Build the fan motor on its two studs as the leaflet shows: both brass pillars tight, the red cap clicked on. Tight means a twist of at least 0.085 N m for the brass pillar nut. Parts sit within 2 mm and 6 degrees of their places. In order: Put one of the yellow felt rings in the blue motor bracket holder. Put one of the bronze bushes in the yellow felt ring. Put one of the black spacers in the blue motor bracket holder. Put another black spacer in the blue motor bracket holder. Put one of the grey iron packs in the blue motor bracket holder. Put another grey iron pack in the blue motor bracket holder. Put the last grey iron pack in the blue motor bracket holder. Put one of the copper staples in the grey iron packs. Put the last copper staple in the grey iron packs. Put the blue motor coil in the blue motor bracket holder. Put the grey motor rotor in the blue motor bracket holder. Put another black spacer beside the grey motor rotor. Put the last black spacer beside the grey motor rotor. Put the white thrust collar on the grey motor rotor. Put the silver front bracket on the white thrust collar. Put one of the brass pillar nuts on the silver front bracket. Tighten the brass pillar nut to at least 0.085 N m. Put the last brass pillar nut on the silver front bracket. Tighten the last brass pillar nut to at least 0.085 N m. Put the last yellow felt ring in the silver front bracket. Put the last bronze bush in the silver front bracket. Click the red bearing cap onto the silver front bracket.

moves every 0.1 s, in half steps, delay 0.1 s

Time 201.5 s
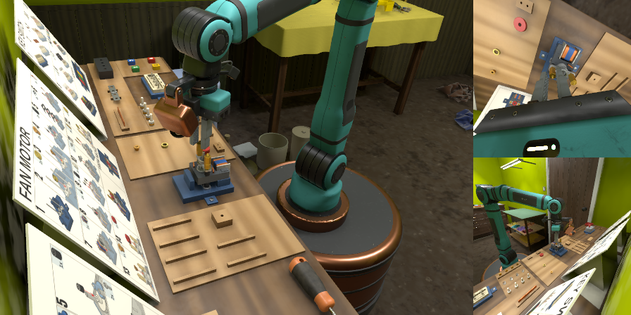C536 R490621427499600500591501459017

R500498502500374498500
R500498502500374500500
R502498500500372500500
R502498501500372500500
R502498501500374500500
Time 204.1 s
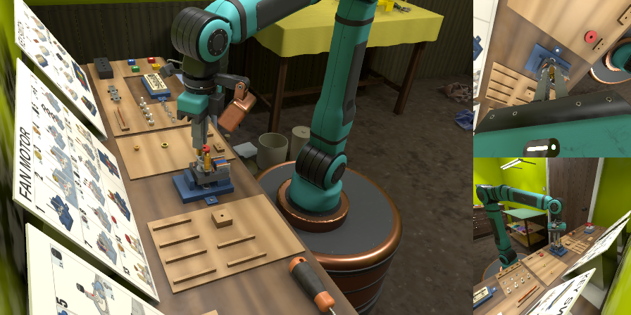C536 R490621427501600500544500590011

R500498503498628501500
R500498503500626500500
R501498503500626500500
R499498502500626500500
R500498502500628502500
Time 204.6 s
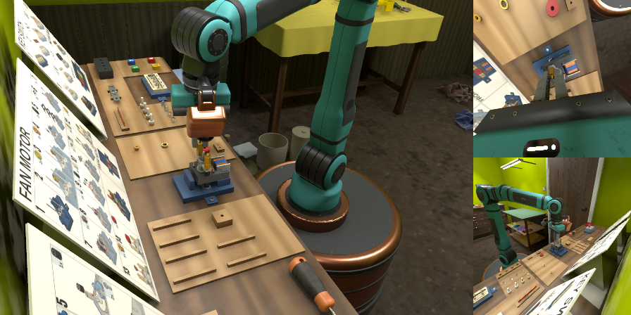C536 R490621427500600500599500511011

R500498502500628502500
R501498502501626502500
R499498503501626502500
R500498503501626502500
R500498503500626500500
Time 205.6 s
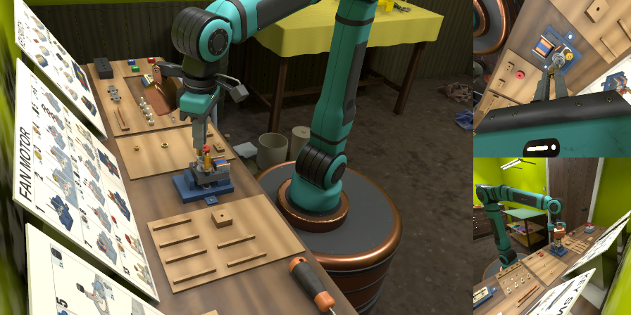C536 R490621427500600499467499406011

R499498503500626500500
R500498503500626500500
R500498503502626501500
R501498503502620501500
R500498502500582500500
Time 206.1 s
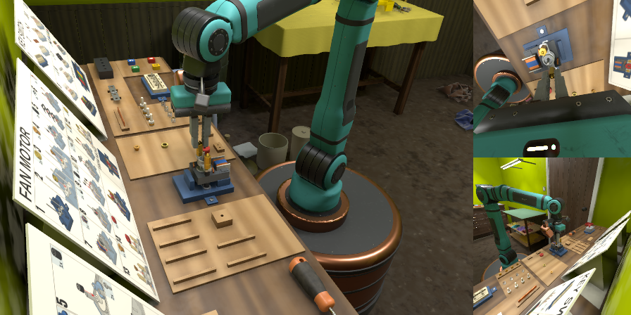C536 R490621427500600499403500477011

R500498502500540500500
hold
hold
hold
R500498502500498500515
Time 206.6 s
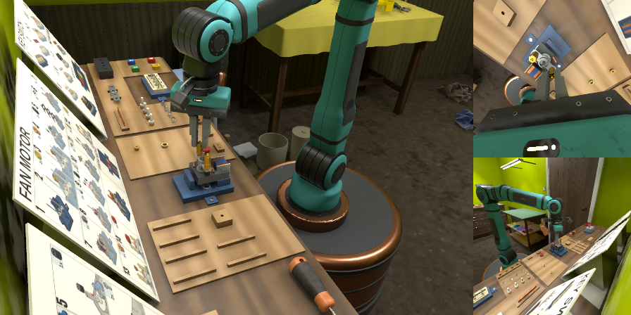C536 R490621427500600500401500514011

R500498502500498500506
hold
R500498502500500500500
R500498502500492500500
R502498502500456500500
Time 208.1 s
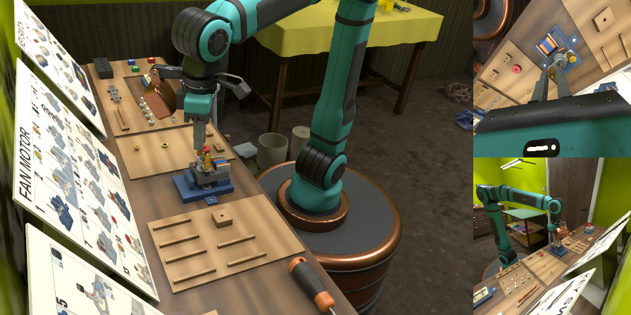C536 R489621427500600500505500400017

R502498500500374500500
R502498501498374499500
R502496501500374500500
R500498503500374500500
R501498502500372500500
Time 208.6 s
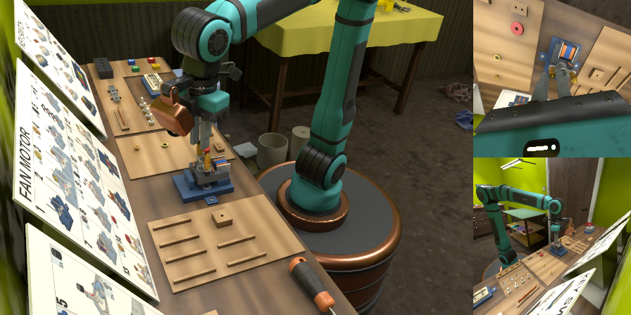C536 R489621427500600500587500450017

R501498502500372500500
R500496502500374500500
R502498502500374500500
R502498502500374498500
R501498503501374498500
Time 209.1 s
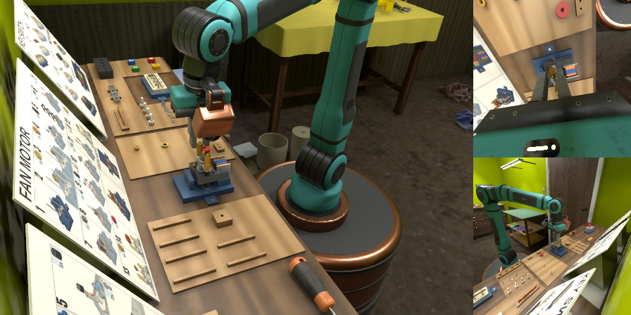C536 R490621427499600500588500547017

R499498502500374500500
R501498501500374500500
R501498502500374500500
R503498501500374500500
R500496502500380500500
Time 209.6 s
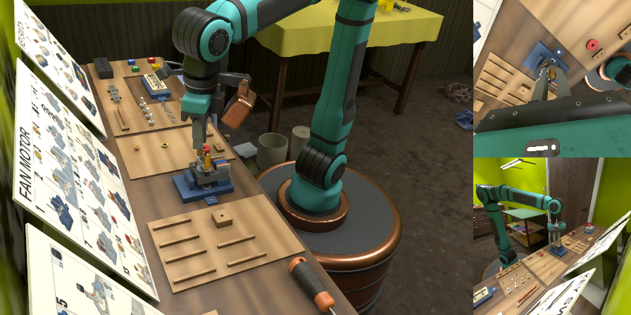C536 R489621427500600500508500600017

R502496502500418500500
R502498500500460500500
R502498501
hold
hold
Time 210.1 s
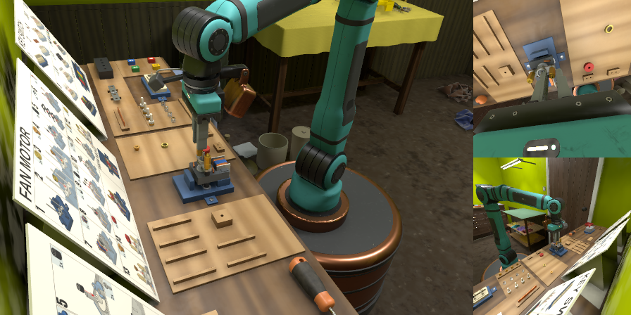C536 R490621427500600500462500592017

R501498503500500500483
hold
hold
hold
R501498503500524500500
R501498503500568500500
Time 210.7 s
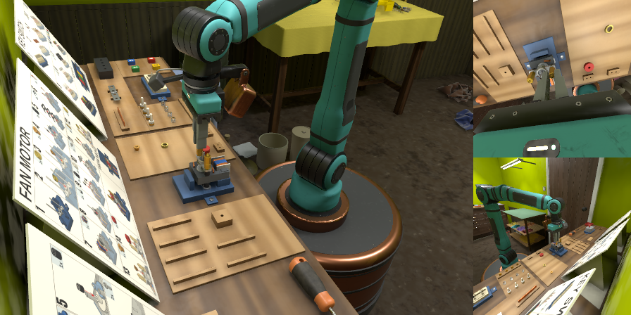C536 R490621427500600500462500592011

R499498502500604500500
R500498502500622500500
R500498502500626500500
R500498502500628500500
R501498502500628500500
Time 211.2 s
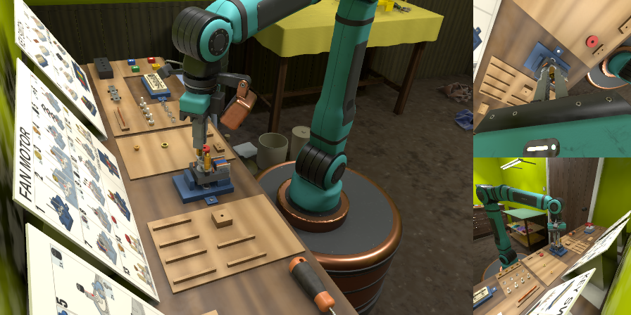C536 R490621427500600500534500594011

R499498503500628500500
R500498503500626500500
R500498503500626500500
R499498502499626502500
R500498502500626502500
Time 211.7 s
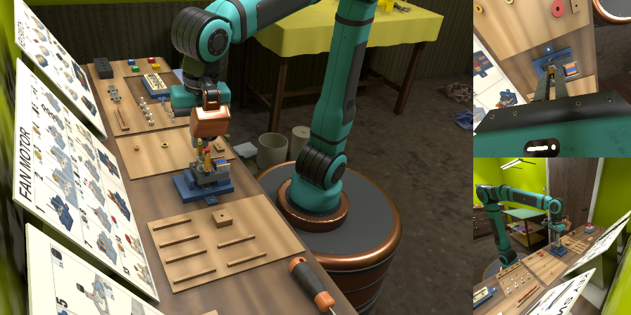C536 R490621427500600500598500521011

R500498502500626502500
R500498502500628502500
R499498503501628502500
R499498503501626502500
R500498503501626501500
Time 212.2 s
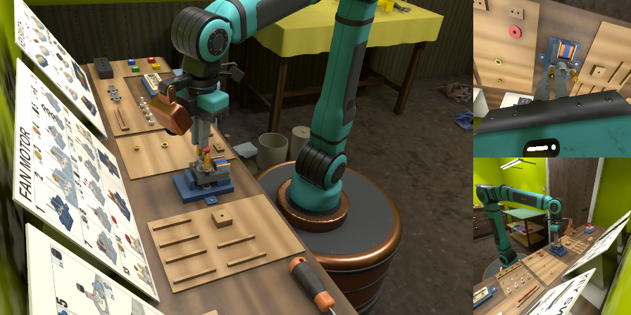C536 R490621427500600500570500428011

R501498503500626500500
R499498502500626500500
R500498502500626500500
R500498502502628502500
R500498502502628501500
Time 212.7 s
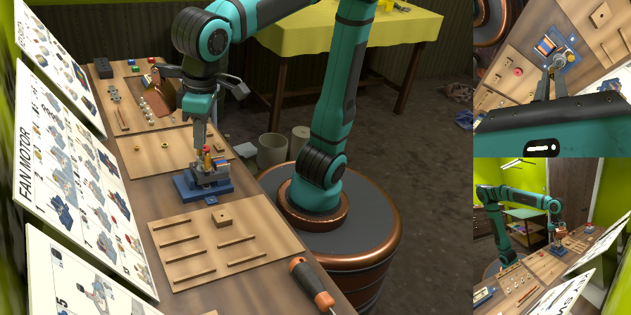C536 R490621427500600499477499403011

R499498503500626500500
R500498503500626500500
R500498503500626500500
R501498503500626500500
R499498502500602500500
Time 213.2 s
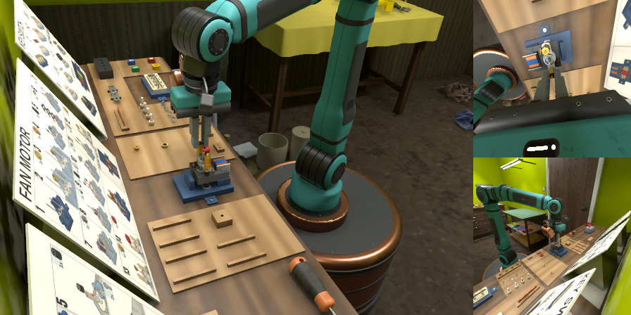C536 R490621427500600499405500467011

R500498502500560500500
hold
hold
hold
R500498502500500500514
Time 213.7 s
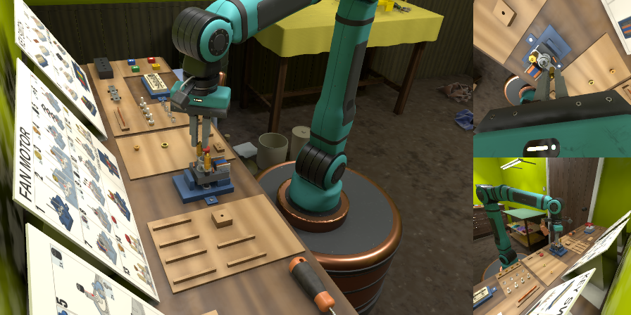C536 R490621427500600500401500514011

R500498502500500500506
hold
hold
R502498502500492500500
R500498502500454500500
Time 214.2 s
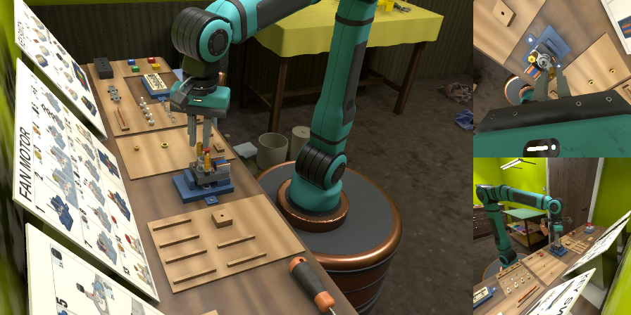C536 R489621427500600500401500514017

R500498502500412500500
R500498502500384500500
R502498502500376500500
R501498503500374500500
R502498501500372500500
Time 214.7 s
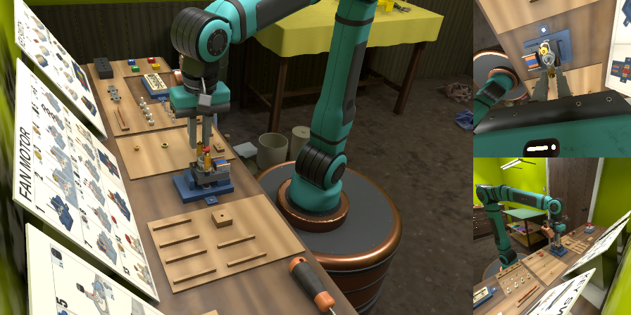C536 R489621427500600500413500452017

R502496501499372502500
R501496502498374501500
R502496504500374500500
R502498501500374500500
R502498500500374500500
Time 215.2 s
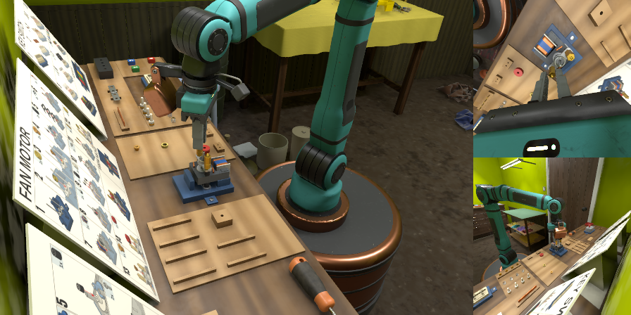C536 R489621427500600500494500400017

R502498502498374500500
R501498503500374500500
R501498503500372500500
R501498501500372500500
R501498502500374500500
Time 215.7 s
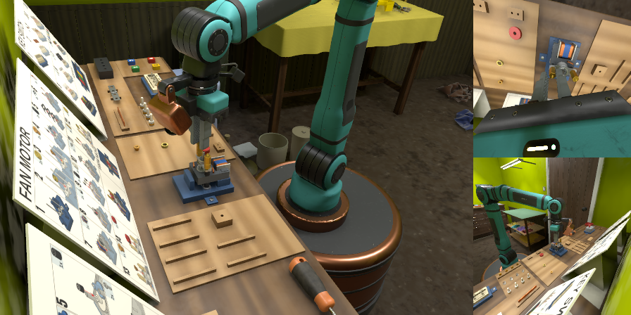C536 R490621427500600500581500442017

R501498502498374501500
R500498502498374500500
R500498502500374500500
R500498502500374498500
R502498501501374498500
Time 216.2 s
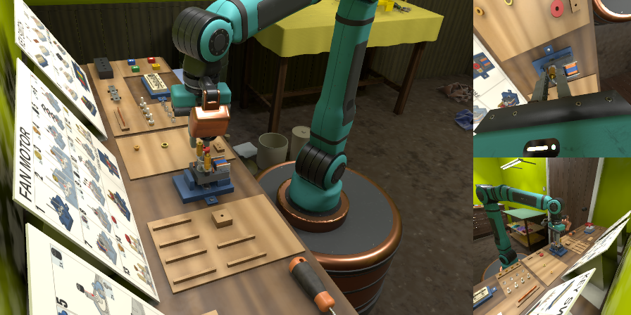C536 R489621427499600500593501538017

R502496501500374500500
R501496501500372500500
R501496502500372500500
R501498502500374500500
R500498502500382500500
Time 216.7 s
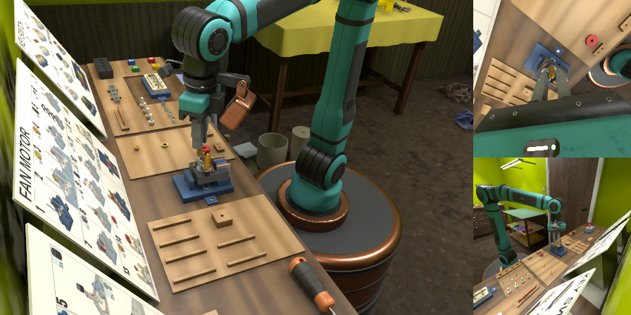C536 R490621427500600500517500599017

R502498502500418500500
hold
hold
hold
R500498500500500500483
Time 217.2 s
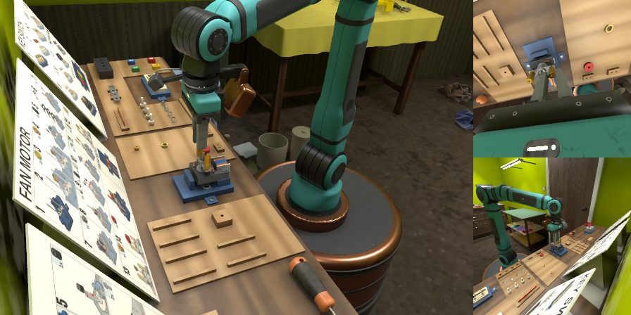C536 R490621427500600500462500593017

hold
hold
hold
R501498503500508500500
R501498503500544500500
R501498503500588500500
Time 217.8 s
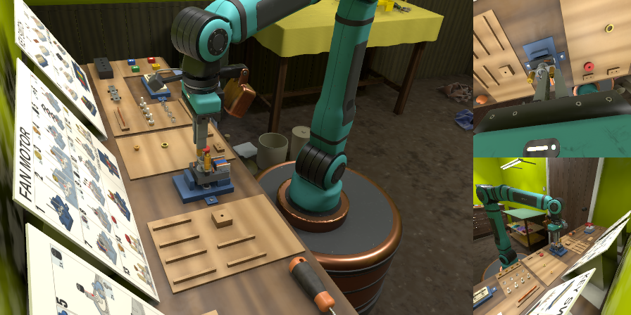C536 R490621427500600500463500593011

R499498502500616500500
R500498502500624500500
R500498502500626500500
R501498502501626502500
R499498503501626502500
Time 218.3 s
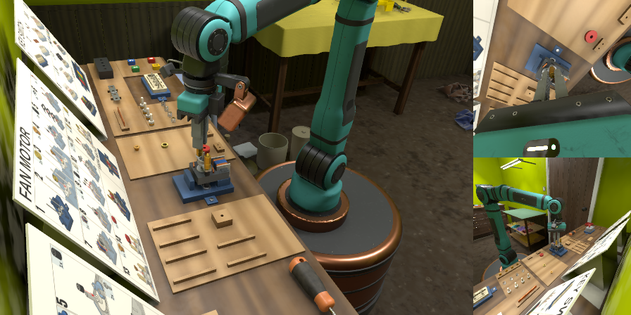C536 R490621427500600500544500590011

R500498503500626500500
R500498503500628500500
R501498503500628500500
R499498502499626502500
R500498502500626502500
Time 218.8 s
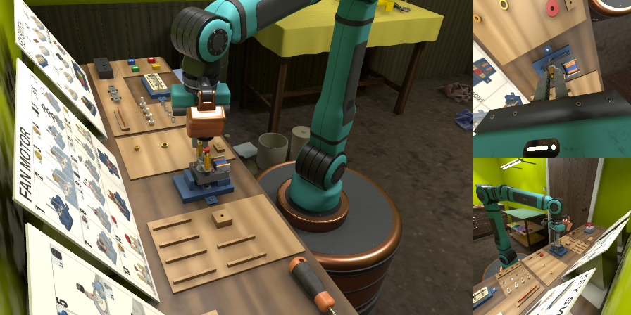C536 R490621427501600500599499511011

R500498502500626502500
R501498502501626502500
R499498503501626502500
R500498503501628502500
R500498503500628500500
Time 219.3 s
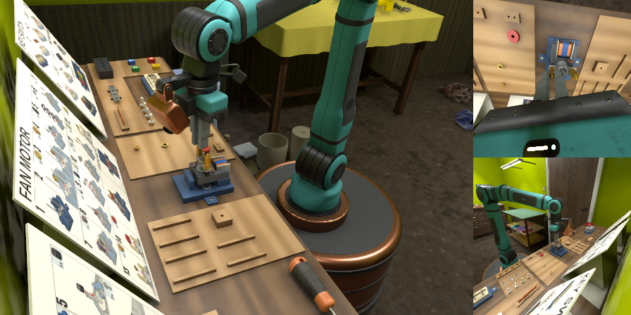C536 R490621427500600500563500422011

R499498502500626500500
R499498502500626500500
R500498502502626500500
R500498502502626500500
R499498503502626499500
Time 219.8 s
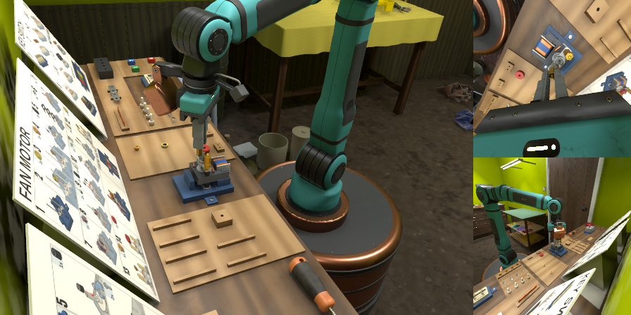C536 R490621427500600499467499405011

R499498503500628500500
R500498503501628501500
R500498503502626501500
R501498503500618500500
R500498502500582500500
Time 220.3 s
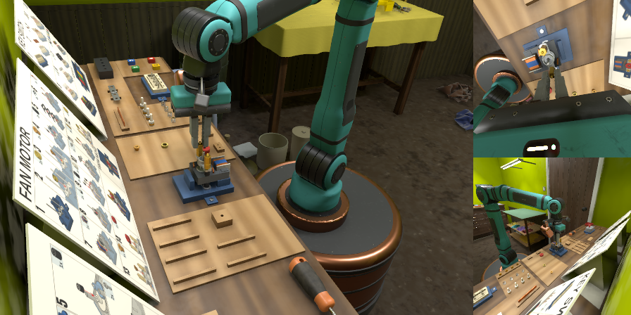C536 R490621427500600500403500477011

R500498502500540500500
hold
hold
hold
R500498502500500500515
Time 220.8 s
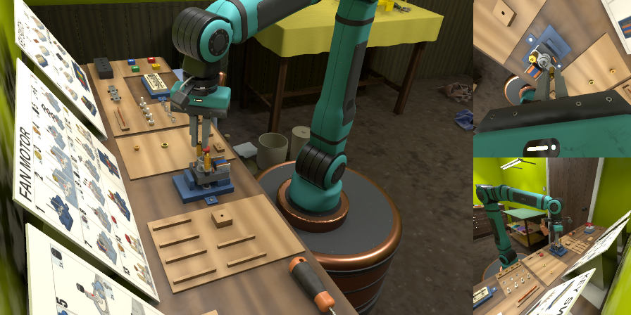C536 R490621427500600500401500514011

R500498502500500500506
hold
R500498502500498500500
R500498502500474500500
R502498502500432500500
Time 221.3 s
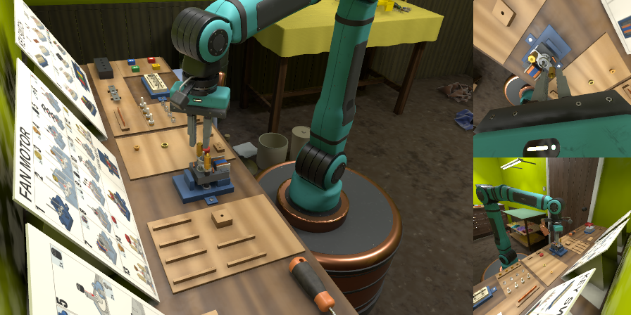C536 R489621427500600500401500513017

R502498502500396500500
R502498502500378500500
R502496502500374500500
R501496503500374500500
R502498501500374500500
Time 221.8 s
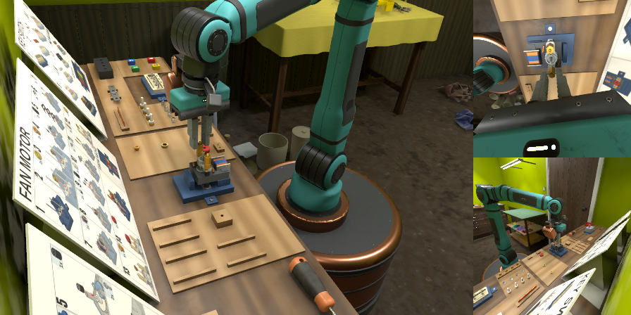C536 R489621427500600500424500435017

R501498501499374501500
R501498502498372501500
R501496502498372501500
R500498502500374500500
R502498502500374500500
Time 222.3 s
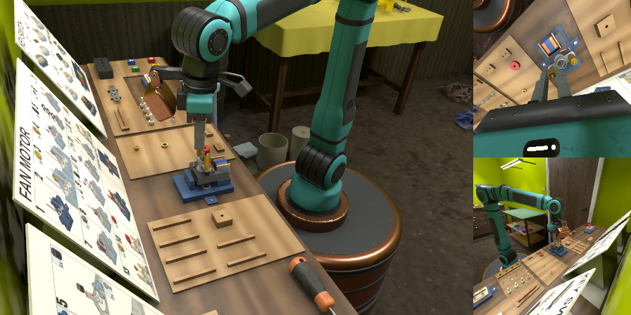C536 R489621427500600500515500401017

R501498502500374500500
R502498501500374500500
R502498501500374500500
R501498501500374500500
R501496502500372500500
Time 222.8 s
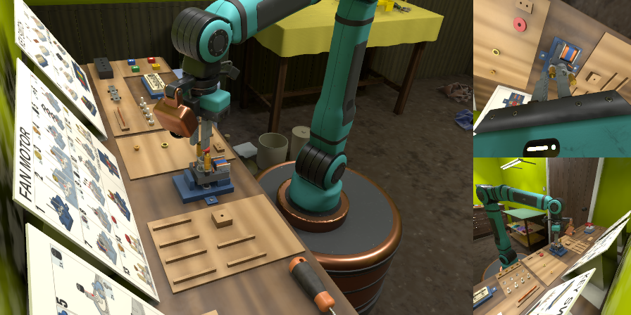C536 R490621427500600500591500459017

R501496502500372500500
R500498502500374500500
R500498502500374498500
R501498502501374498500
R502498501500374500500
